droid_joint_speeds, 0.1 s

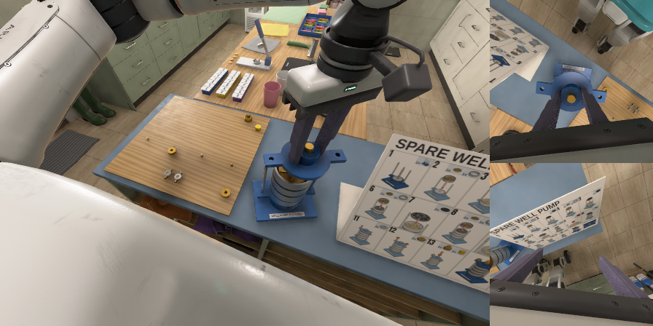R joints 147 70 -115 100 -66 115 -119, 361 -400 1201, 0 0 -100, -48 -88 0, 128. L joints 102 15 -85 98 103 -96 -52, 398 7 1072, 0 0 -100, -70 71 0, 45. Torso joints 400. Base. Head 23 54. Camera 137 28 1359, 54 23 -81, 39 -92 0

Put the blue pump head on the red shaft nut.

[0.00, 0.01, 0.00, 0.00, -0.01, 0.00, -0.01, 0.00, 0.00, -0.01, 0.00, -0.01, 0.00, 0.00, 0.01, 0.72, 0.000, 0.000, 0.000, 0.00, 0.00, 0.00]
